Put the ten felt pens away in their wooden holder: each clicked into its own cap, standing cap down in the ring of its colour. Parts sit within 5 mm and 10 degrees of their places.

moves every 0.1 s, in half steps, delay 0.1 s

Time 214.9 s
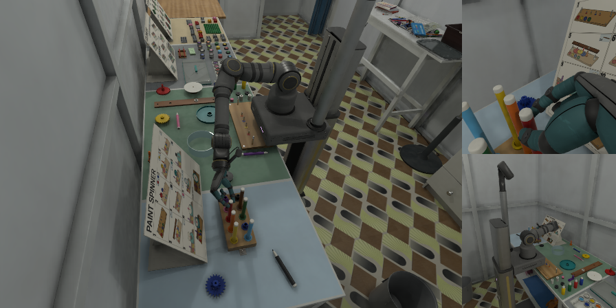C548 R506680361556554437427497432007t514526604i518554606m505538553e505629482

Ri497503500m500500505
Rt499499500i497500499m500500505
hold
Ri498500500m500499503
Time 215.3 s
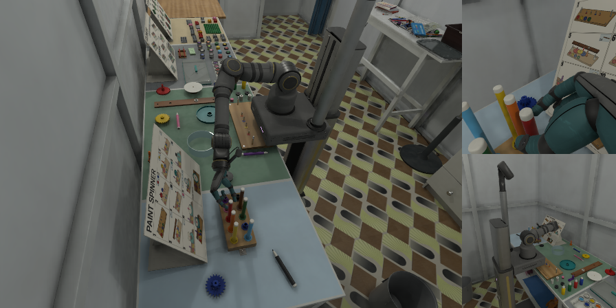C548 R506680361556554437427497432016t513519604i515560606m505537559e505629482

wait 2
Rm500500501
hold
R498488504
R496476510502500502500
R486468528508502504500
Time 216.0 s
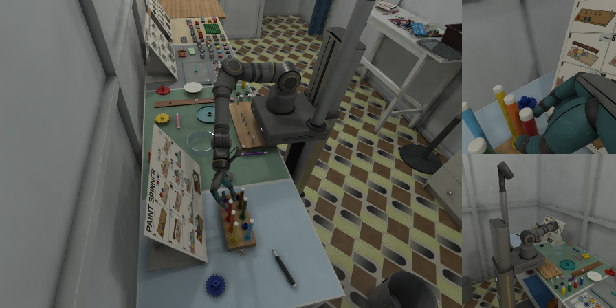C548 R506680361556554437427497432016t513519604i513560606m505536562e505629482

R477468552514504508500
R465478578524508512500
R455488601530510516500
R449498615536512518500
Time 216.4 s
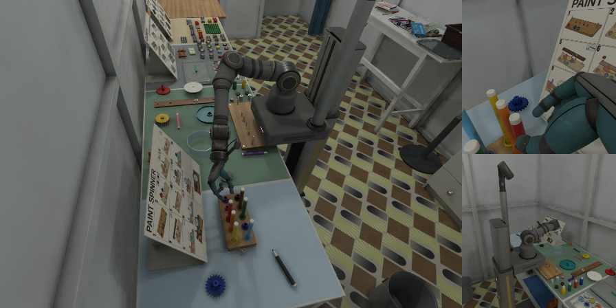C548 R502675368553560440425499433016t513519604i513560606m505536562e505623488

R445506623538512520500
R445512623538512520500
R443516623538512520500e525456560
R443518621538512518500
